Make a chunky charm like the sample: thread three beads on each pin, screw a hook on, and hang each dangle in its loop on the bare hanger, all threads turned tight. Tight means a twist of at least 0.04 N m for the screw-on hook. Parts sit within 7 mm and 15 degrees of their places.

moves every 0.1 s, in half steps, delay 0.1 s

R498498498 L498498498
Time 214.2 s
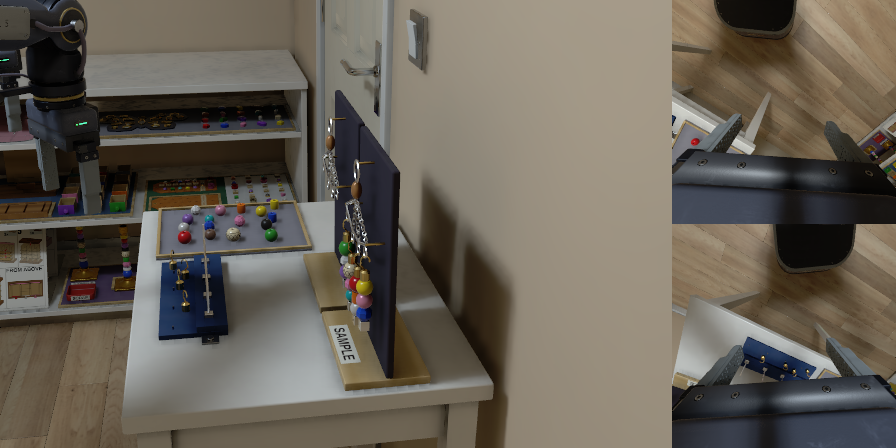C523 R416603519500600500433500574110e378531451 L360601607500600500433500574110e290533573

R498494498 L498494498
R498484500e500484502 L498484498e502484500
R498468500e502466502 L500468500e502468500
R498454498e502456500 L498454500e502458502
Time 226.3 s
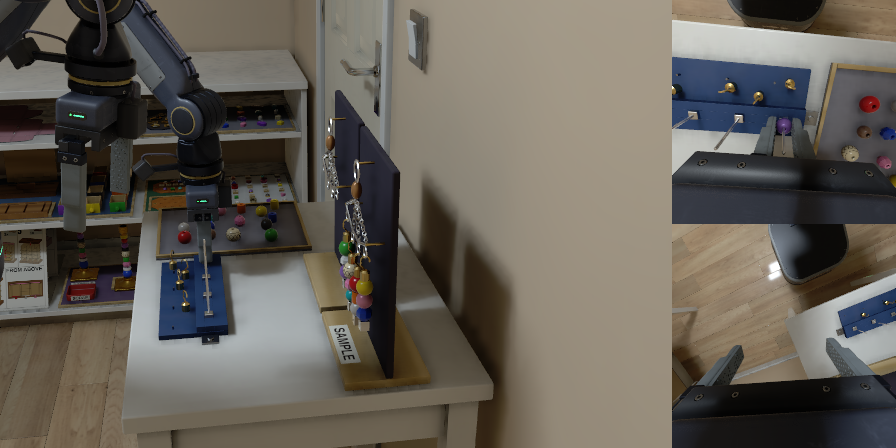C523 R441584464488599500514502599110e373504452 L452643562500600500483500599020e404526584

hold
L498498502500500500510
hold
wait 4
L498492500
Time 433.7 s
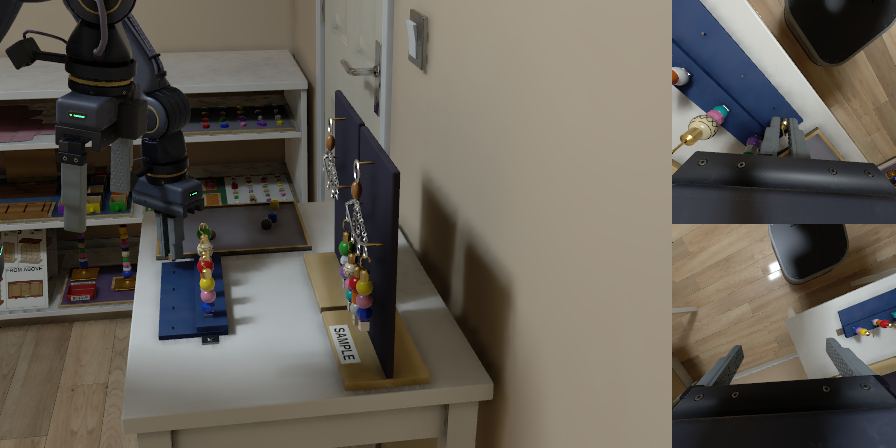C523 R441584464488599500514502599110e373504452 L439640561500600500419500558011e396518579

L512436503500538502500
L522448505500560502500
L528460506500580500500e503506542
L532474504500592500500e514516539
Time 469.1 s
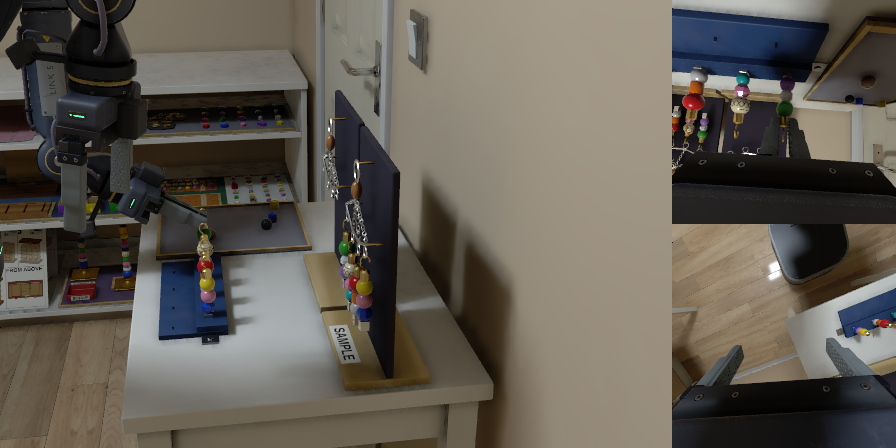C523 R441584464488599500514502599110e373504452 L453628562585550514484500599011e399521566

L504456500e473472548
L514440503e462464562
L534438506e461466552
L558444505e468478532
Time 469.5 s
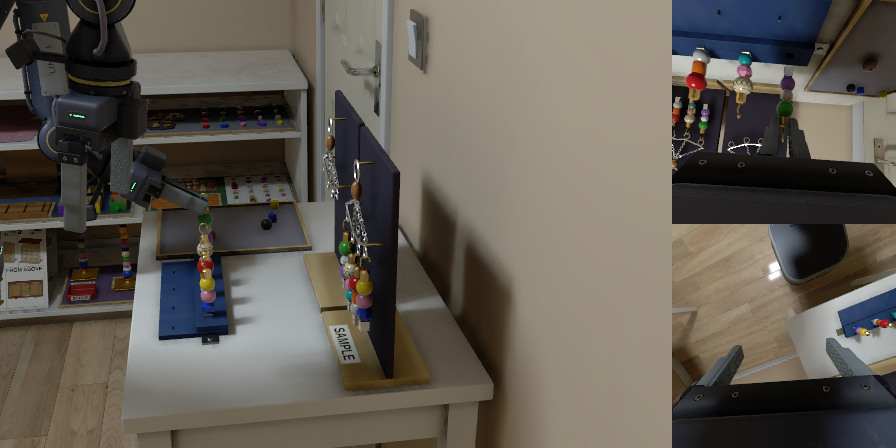C523 R441584464488599500514502599110e373504452 L454620562585550514484500599011e393516575

L580462507
L594478508
L602490510
L602496510e535528488
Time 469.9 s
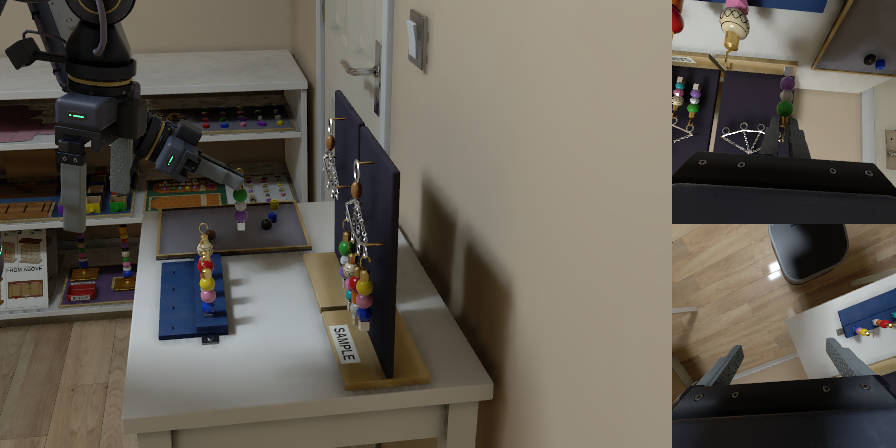C523 R441584464488599500514502599110e373504452 L470611563585550514484500599011e391514580

L590498507
L576498505
L554500505
L532500504
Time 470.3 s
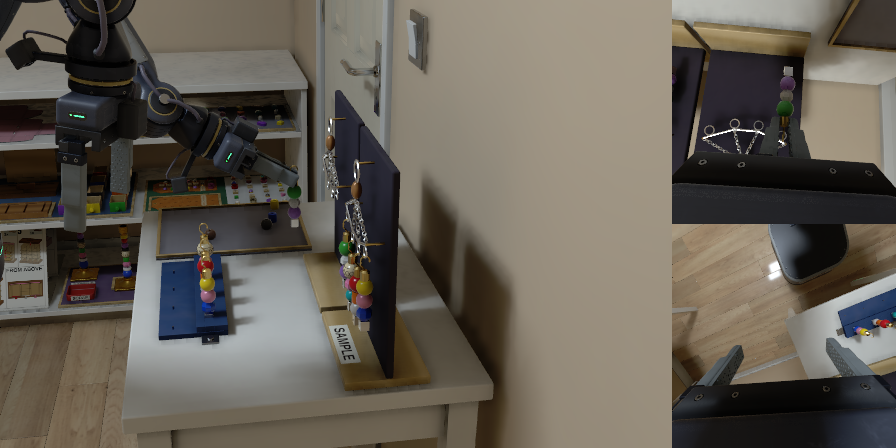C523 R441584464489599500514502599110e373504452 L490611565585550514484500599011e397519578

L512496503
hold
L498498502
hold
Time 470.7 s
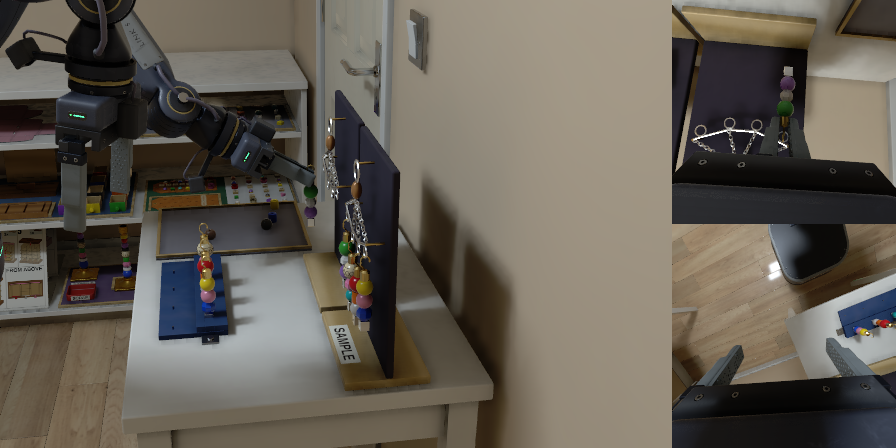C523 R441584464488599500514502599110e373504452 L495611565585550514484500599011e399521578

hold
L502498500500498500500
L506498502
L508498502
L508498504
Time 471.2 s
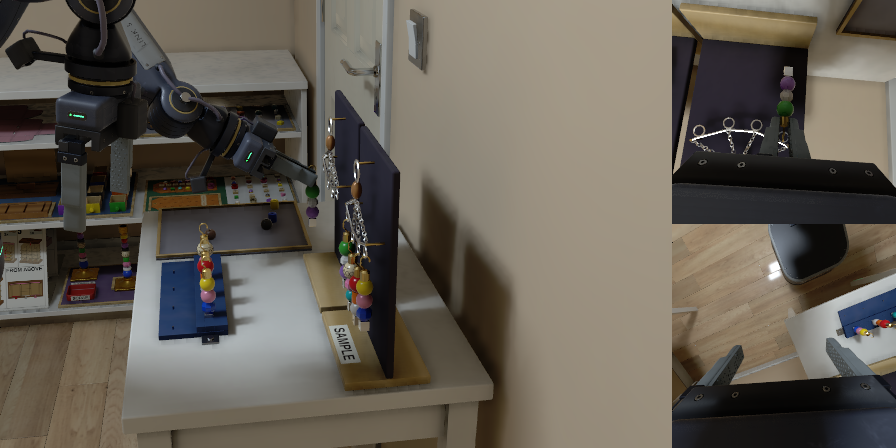C523 R441584464488599500514502599110e373504452 L496611565585550514483500599011e400521577

L508498504500498498500
L508498502
L508498502
L508498502
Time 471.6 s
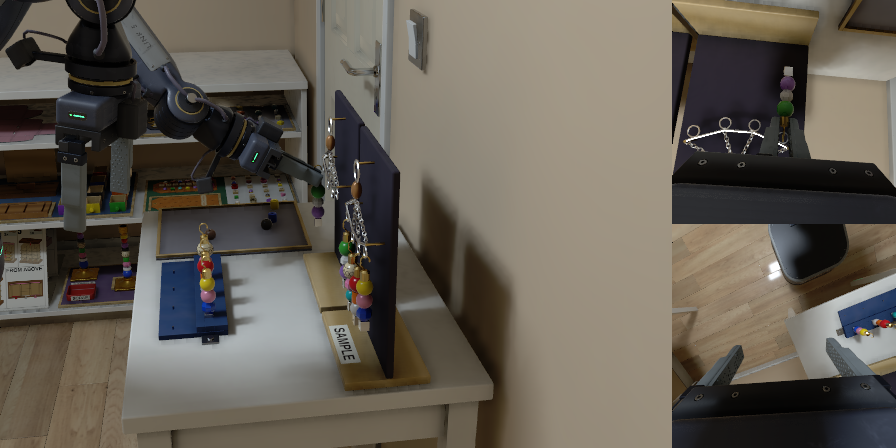C523 R441584464488599500514502599110e373504452 L498611566585550515482500598011e401522577

L504502502
L502504502
L500506502
L498506502
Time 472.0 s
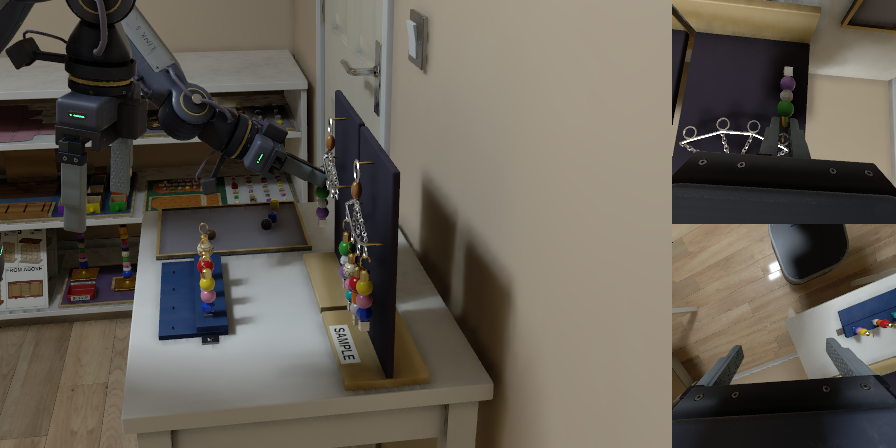C523 R441584464488599500514502599110e373504452 L500611566585550515482500598011e402523577

L498506502
L498504500
hold
hold
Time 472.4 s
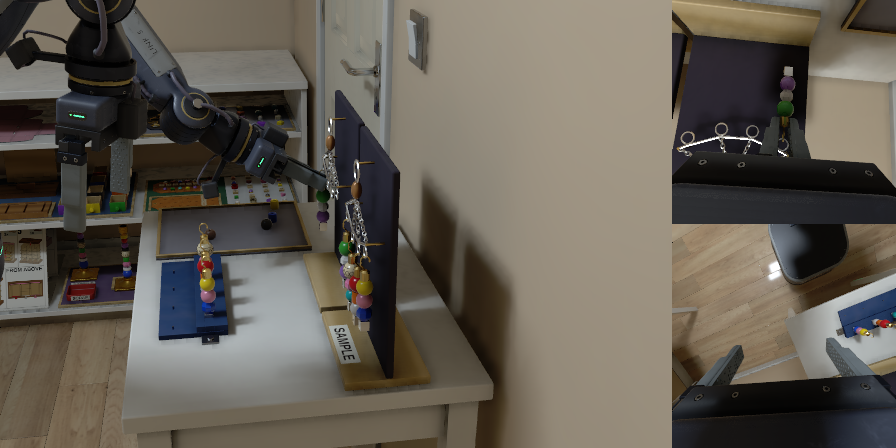C523 R441584464488599500514502599110e373504452 L500613566585550515482500598011e403524577

L498500502500500500510
L498500502500500500509
hold
hold
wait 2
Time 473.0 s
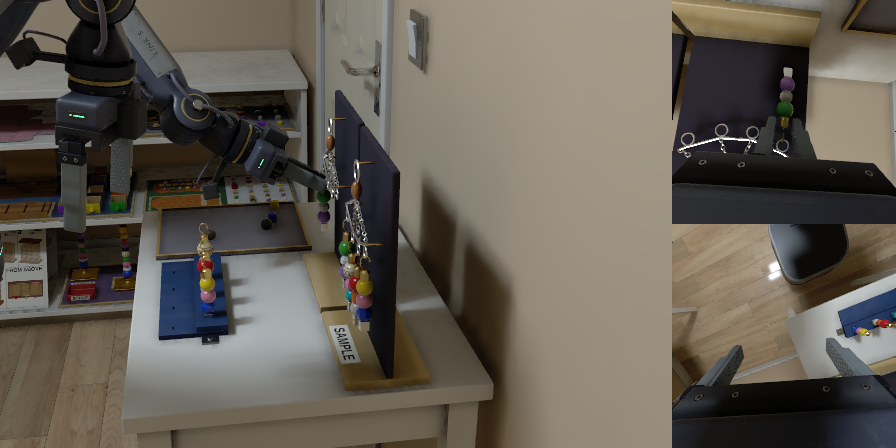C523 R441584464488599500514502599110e373504452 L500613566585550515482500598020e403524577

L496496500
L488494499
L478490497500500500506e488488495
L460488492e480480495
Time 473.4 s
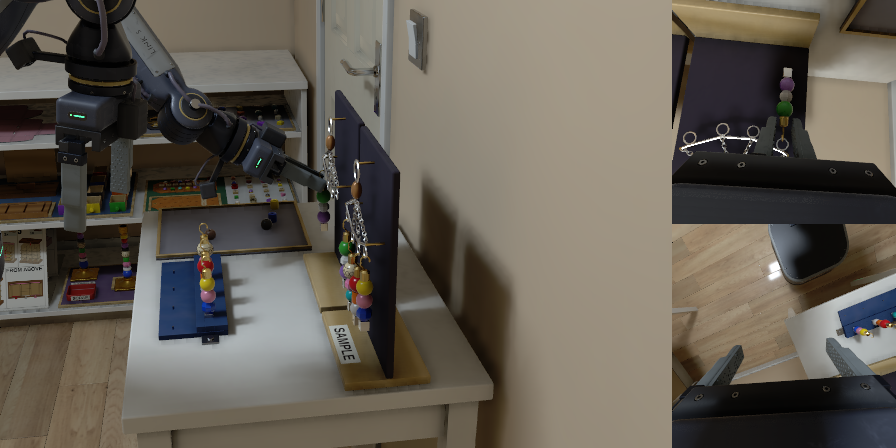C523 R441584464488599500514502599110e373504452 L498613566585550515482500598020e402524577

L443488487e474476496
L427498476e476478497
L418510467e481482489
L412516461500502500500e483486481
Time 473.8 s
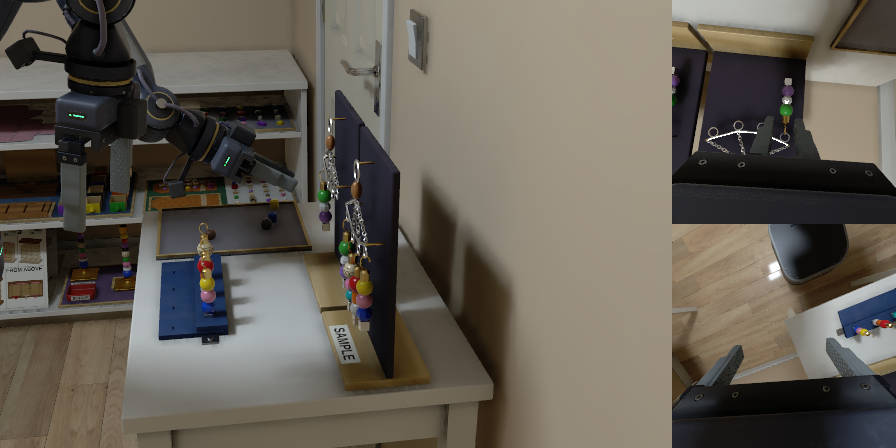C523 R441584464488599500514502599110e373504452 L486612562585550515482500598026e397519576

L408518460
L408516460
L410516461
L420516465
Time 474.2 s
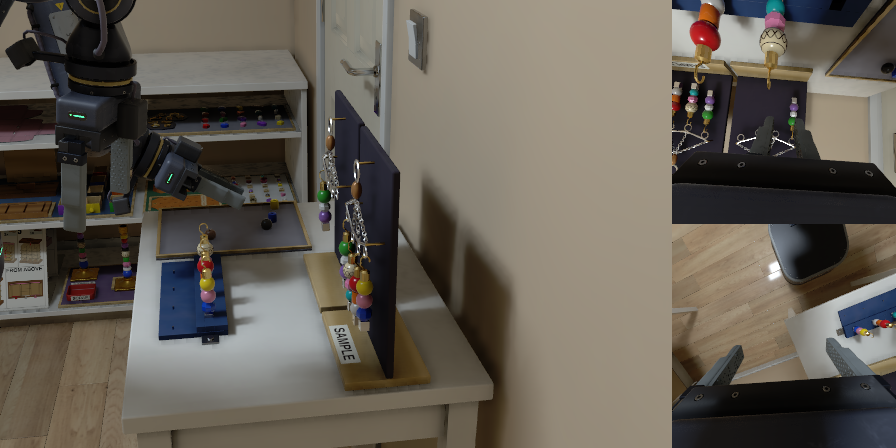C523 R441584464488599500514502599110e373504452 L466615553586550514483500599026e394517572

L434514472e494500464
L453510479
L471506488
L484502495
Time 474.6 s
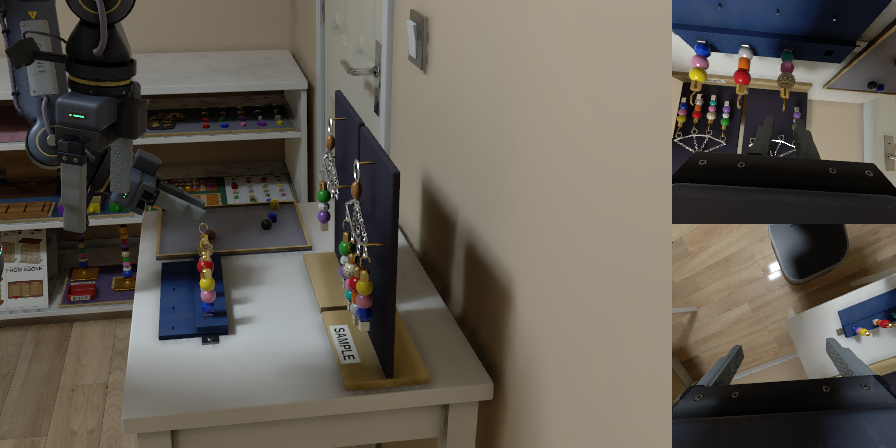C523 R441584464488599500514502599110e373504452 L454618547586550515483500599026e393516565

hold
hold
hold
hold
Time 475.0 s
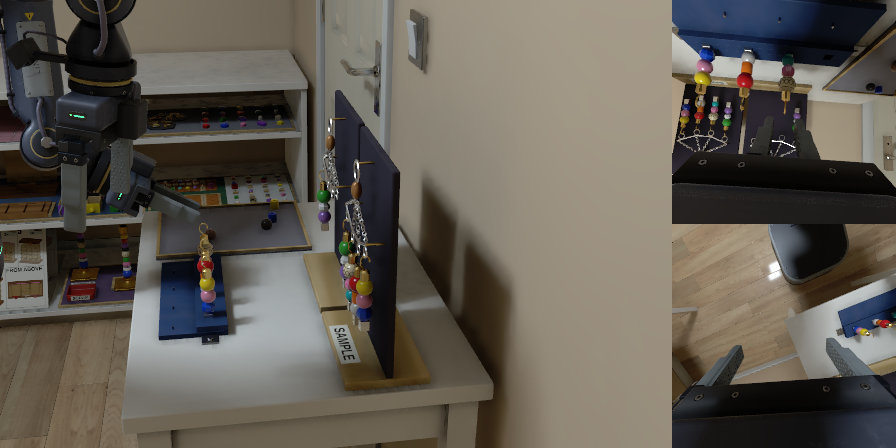C523 R441584464488599500514502599110e373504452 L453619547585550515483500599026e392516565

hold
L502506502
L506516502
L508532502
L508540502
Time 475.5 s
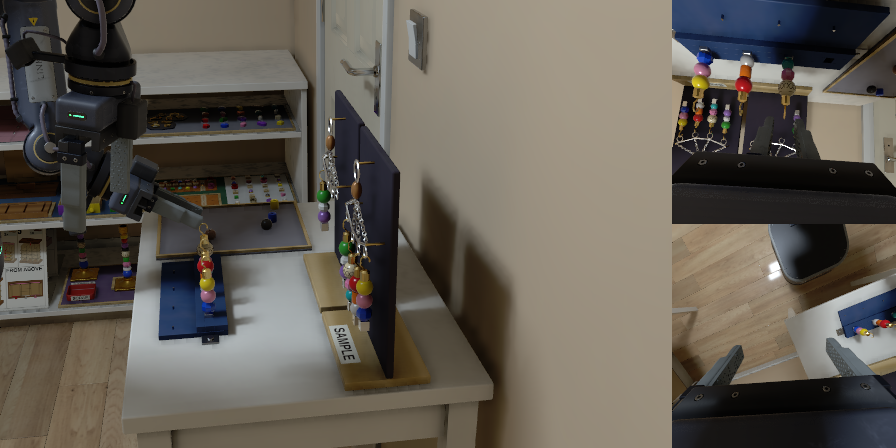C523 R441584464488599500514502599110e373504452 L454621547585550515483500599026e394518564

L506534502
L504522502
L500512502
hold
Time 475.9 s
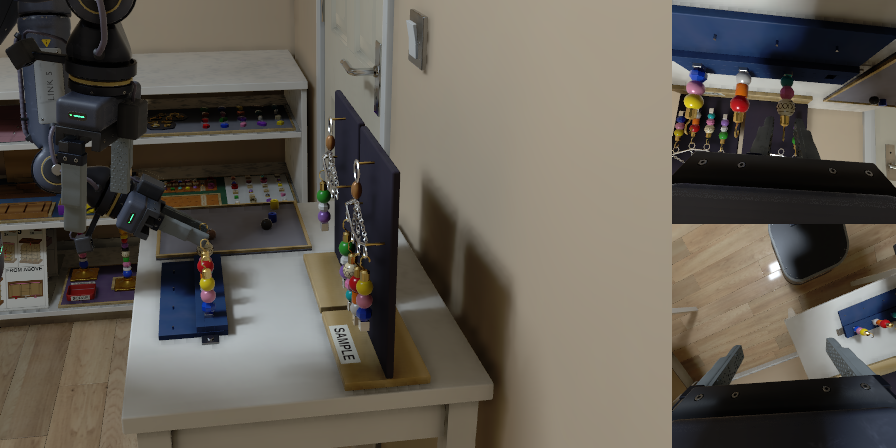C523 R441584464488599500514502599110e373504452 L456628547585550515483500599026e400524562

hold
L498498502500500500474
hold
hold
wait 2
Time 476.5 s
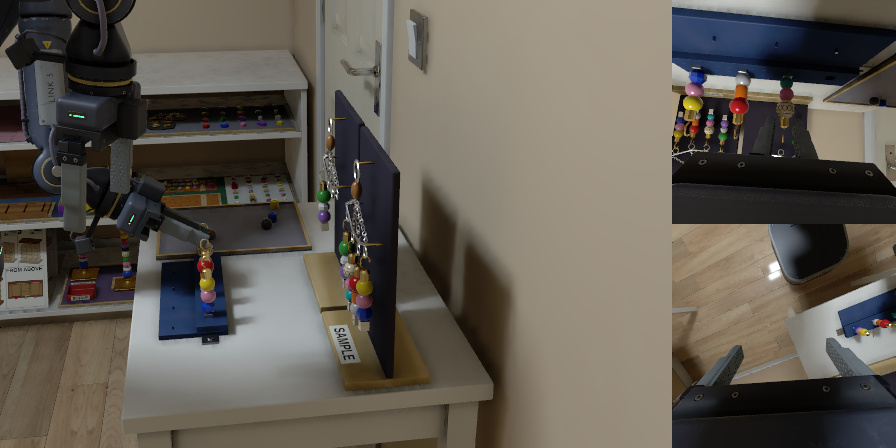C523 R441584464488599500514502599110e373504452 L456628547585550515483500599015e400524561

hold
hold
hold
L498488500
L500476500
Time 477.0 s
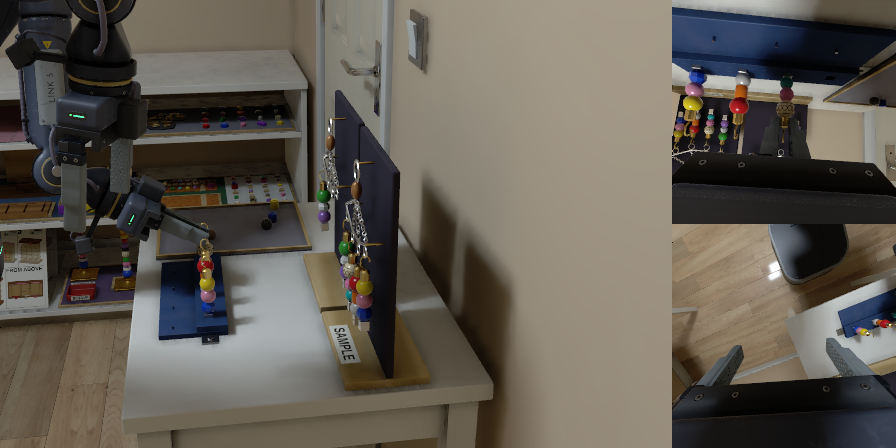C523 R441584464488599500514502599110e373504452 L456628547585550515483500599011e400524561

L504460502
L514450505e465464522
L539448510e468470526
L563456514e484482529
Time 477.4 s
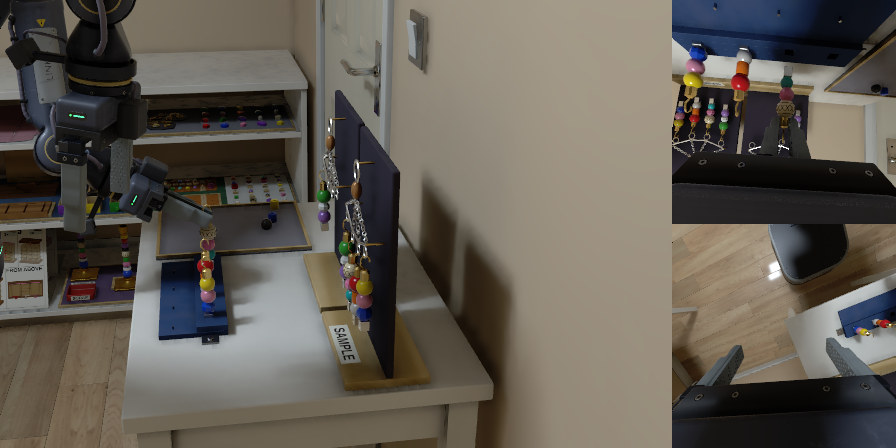C523 R441584464488599500514502599110e373504452 L458619547585550514483500599011e395519565

L583472519e505500524
L593484522e519512517
L595494522e529522512
L595496520e532526508
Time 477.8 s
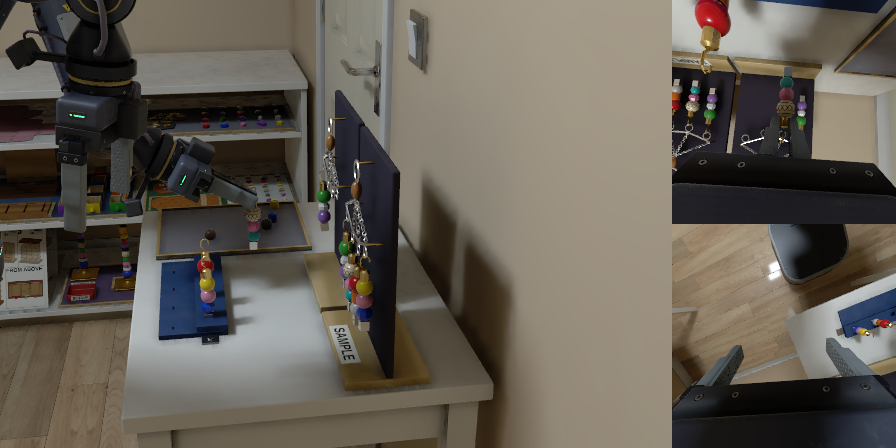C523 R441584464488599500514502599110e373504452 L477614551585550515483500599011e395518570

L583500519e530528504
L571500516e526526502
L547498511
L528498508
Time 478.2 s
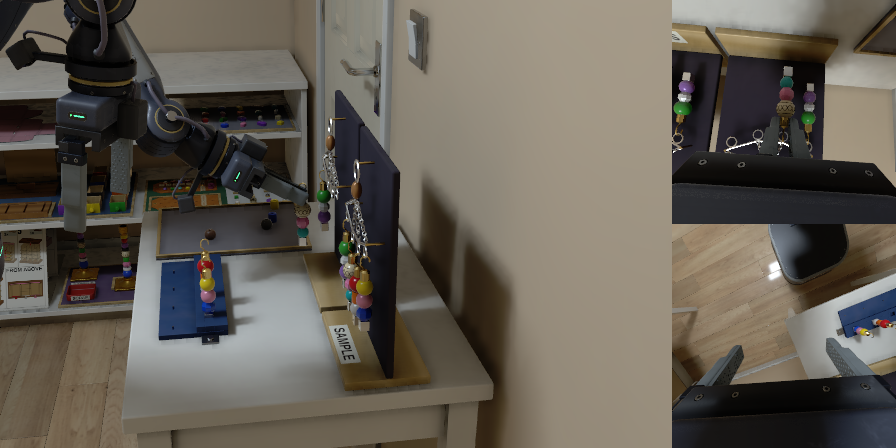C523 R441584464488599500514502599110e373504452 L494614555585550515483500599011e401523571

L510498505
L502498502
hold
hold
L500498502
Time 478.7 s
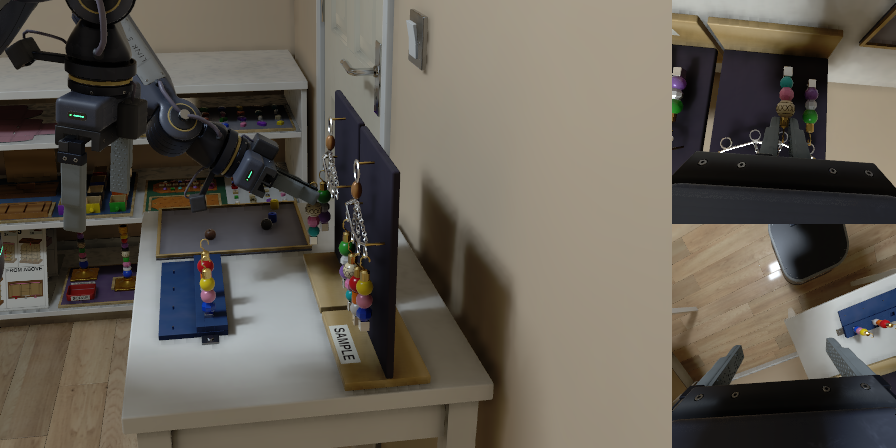C523 R441584464488599500514502599110e373504452 L497614555585550515483500599011e403525571

L502498502
L506498502
L508500502500502500500
L508500502
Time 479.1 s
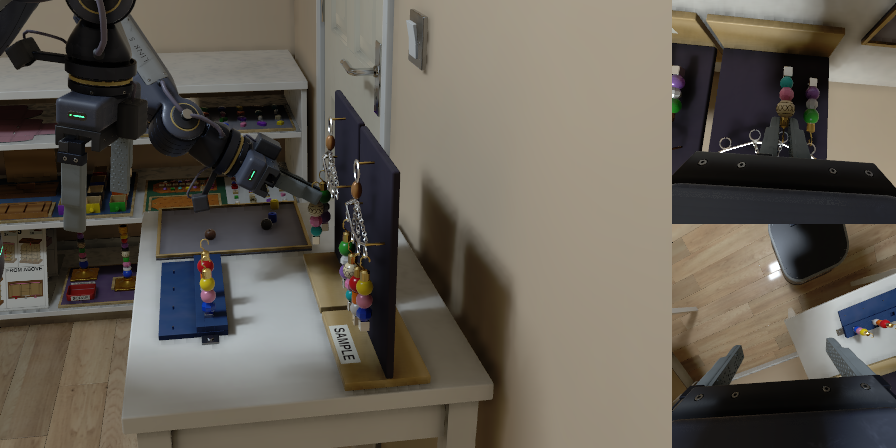C523 R441584464488599500514502599110e373504452 L498614555585550515483500599011e403525571

L508498502
L508498502
L508498502
L508498502
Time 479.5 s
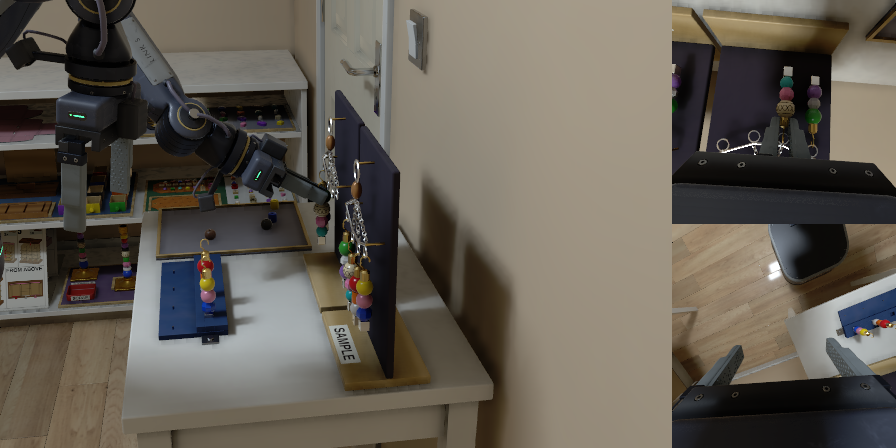C523 R441584464488599500514502599110e373504452 L500615556585550514484500599011e404526571

L506498502
L504500502
L502502502
L502504502
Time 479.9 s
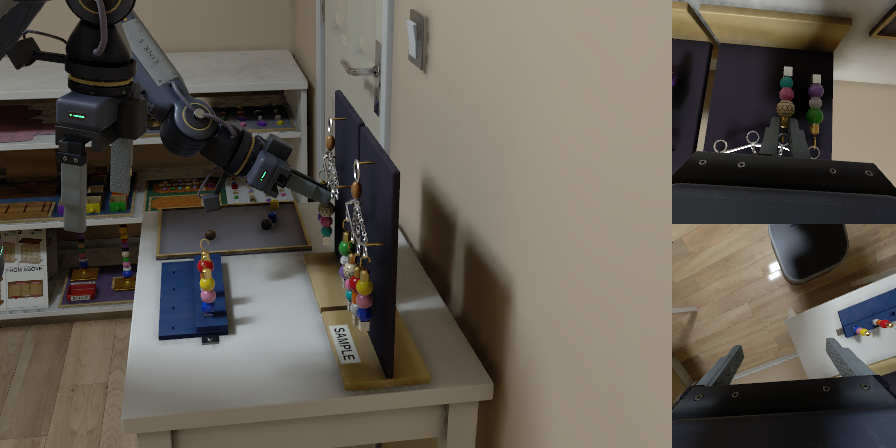C523 R441584464488599500514502599110e373504452 L502615556585550514484500599011e405527571

L500504500
L498506500
L498506502
L498504502
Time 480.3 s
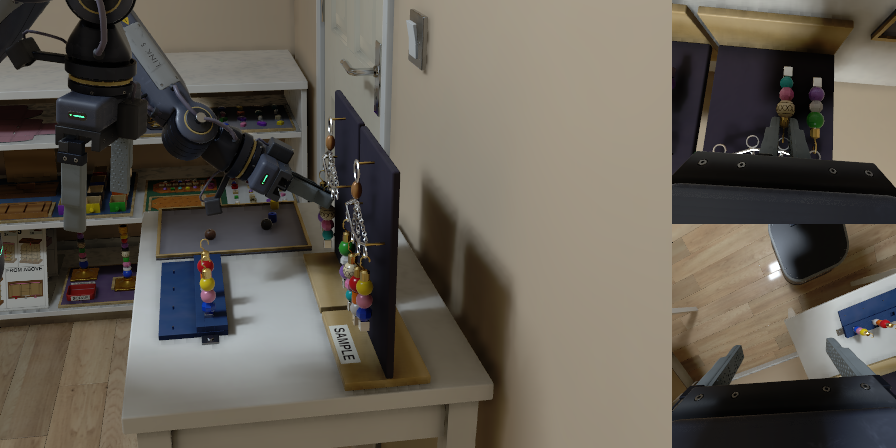C523 R441584464488599500514502599110e373504452 L502616556585550514484500599011e405528571

hold
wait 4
L498498504
hold
hold
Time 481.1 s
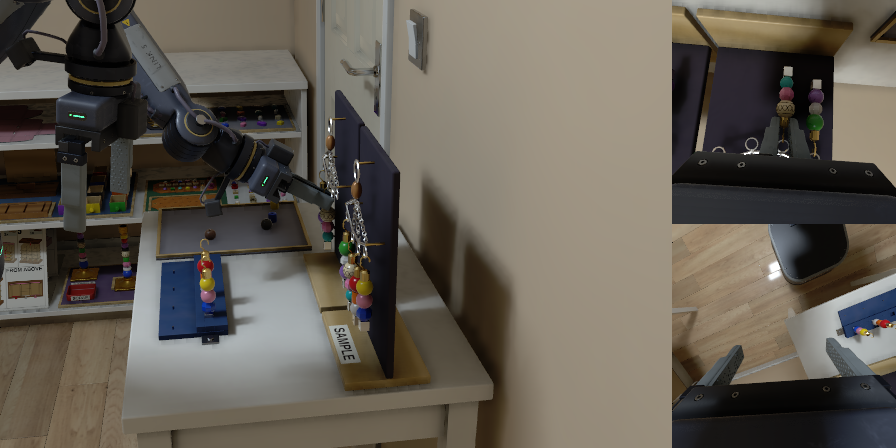C523 R441584464488599500514502599110e373504452 L502617556585550514484500599011e406528571

hold
L498498500500500500510
L498498500500500500509
L498498502
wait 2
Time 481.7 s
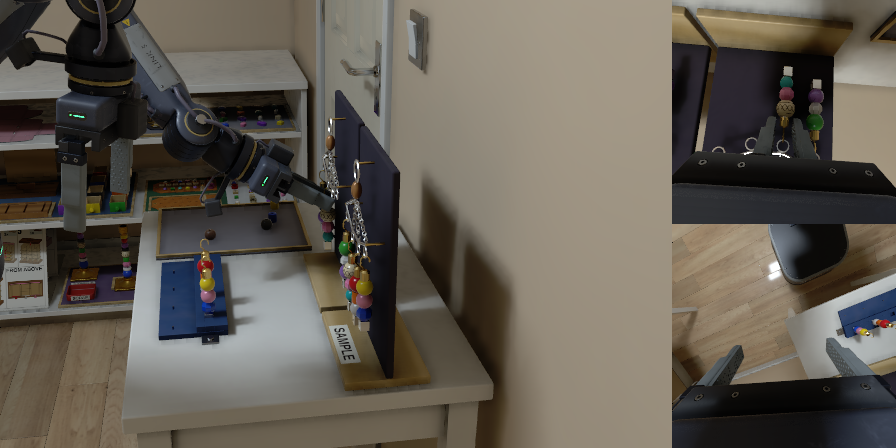C523 R441584464488599500514502599110e373504452 L502617556585550514484500599020e406528571

hold
L492496500
L484492499
L468488494498500500506
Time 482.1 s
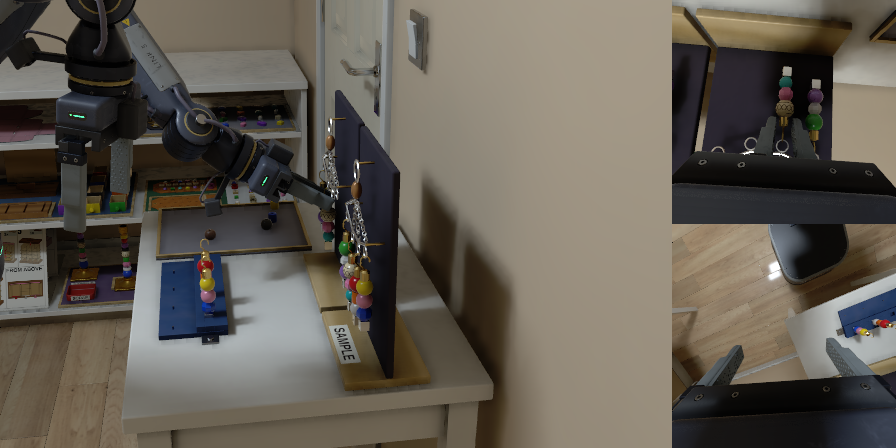C523 R441584464488599500514502599110e373504452 L502617556585550514484500599020e406528571

L451488489e478476497
L433490478e475474488
L420498463e475478480
L413504451e478482473
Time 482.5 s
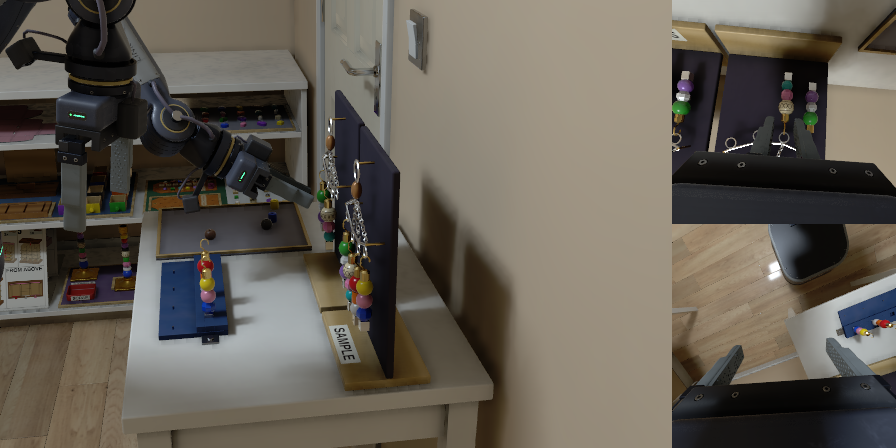C523 R441584464488599500514502599110e373504452 L492615554585550514484501599026e401523571

L411508449e480488467
L409510448
L411510451
L415508453
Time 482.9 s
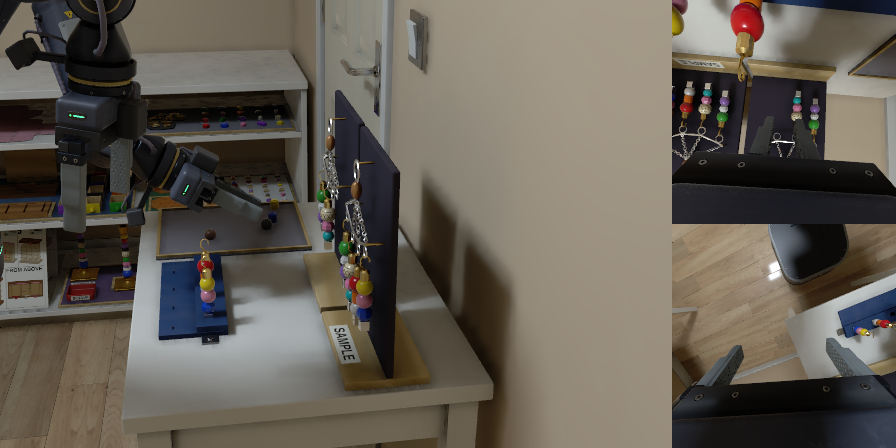C523 R441584464488599500514502599110e373504452 L474616543585550513484501599026e396520565

L426506460500498500500
L444506469
L463504480
L479502491
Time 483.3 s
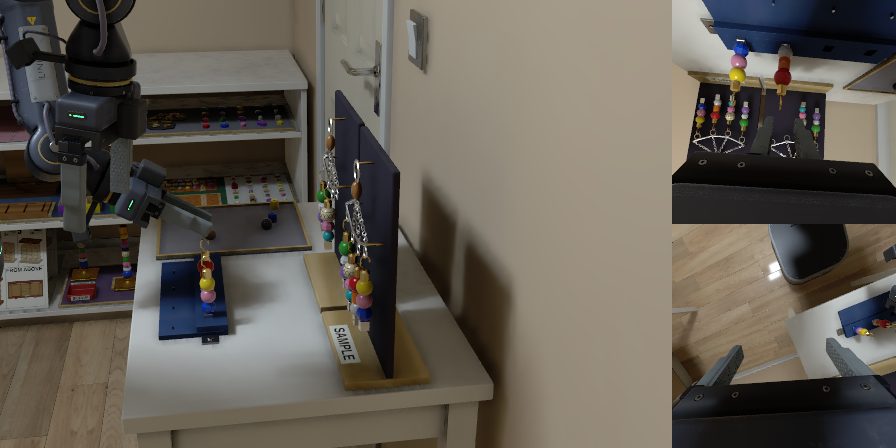C523 R441584464488599500514502599110e373504452 L458618533585550514483500599026e393519558

L490500497
hold
hold
hold
L502506502e503506490
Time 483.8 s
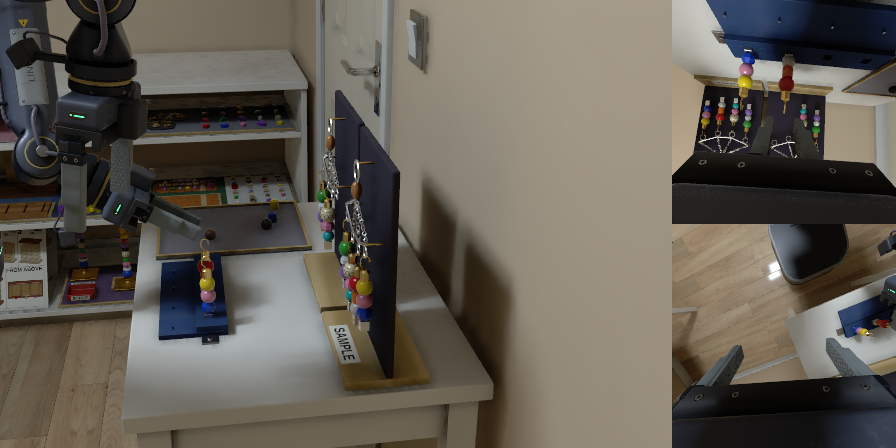C523 R441584464488599500514502599110e373504452 L455618532585550514483500599026e393519556

L506516502
L510530501500502498500
L510540503
L506536502
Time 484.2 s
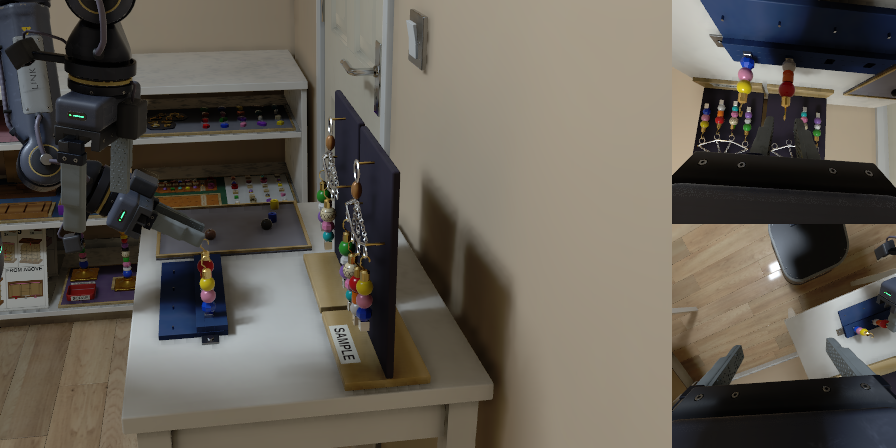C523 R441584464488599500514502599110e373504452 L457622532586550514484500599026e395521554

L502524502
L500510502500500500500
hold
hold
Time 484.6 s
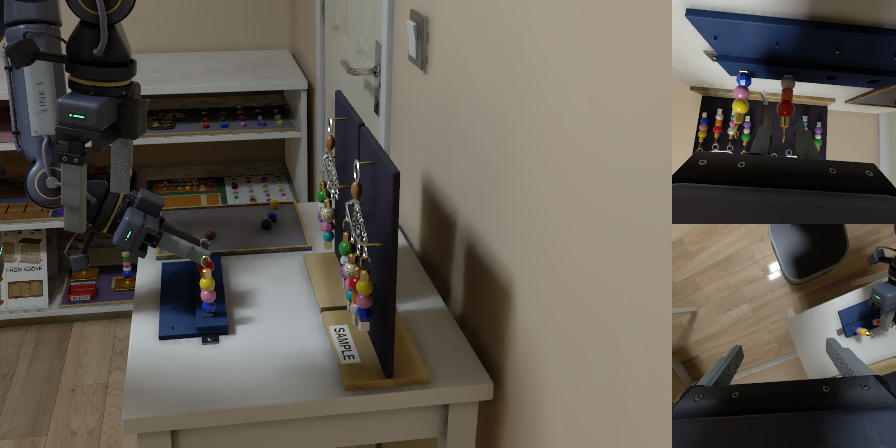C523 R441584464488599500514502599110e373504452 L458628532586550514484500599026e399526551

L498498502500500500474
hold
hold
hold
hold
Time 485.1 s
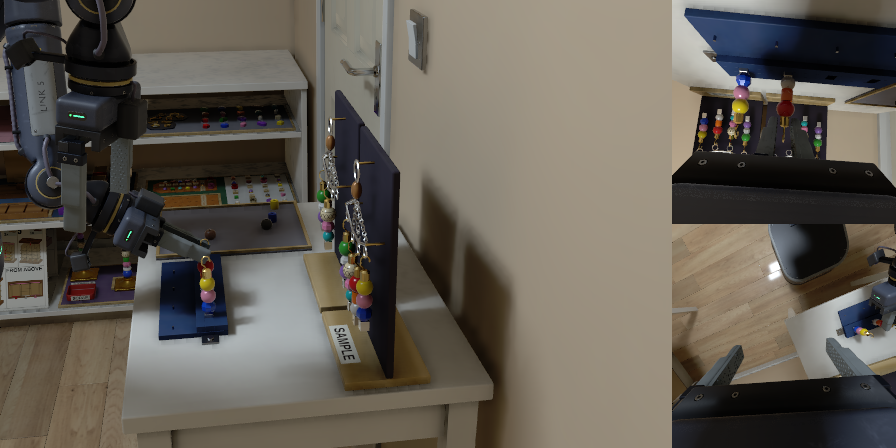C523 R441584464488599500514502599110e373504452 L458628532586550514484500599012e399526552

hold
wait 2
L498488500
L500476502
L504460504
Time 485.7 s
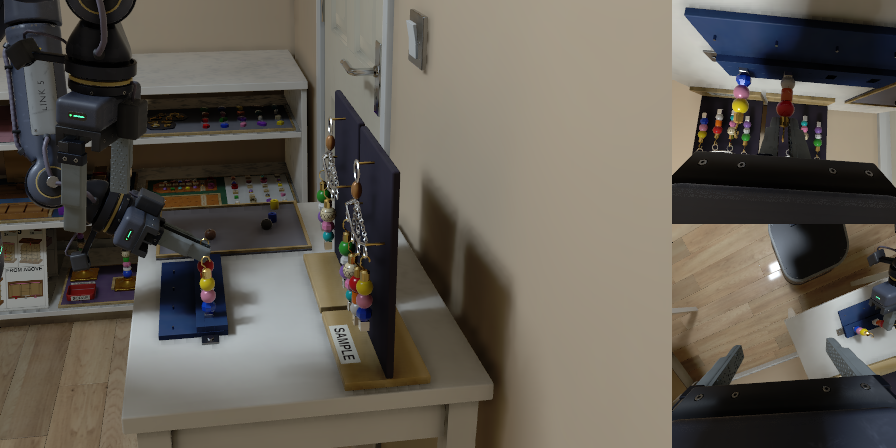C523 R441584464488599500514502599110e373504452 L458627532586550514484500599011e398525552

L516450507
L537450514
L563456522
L580472529e506500528
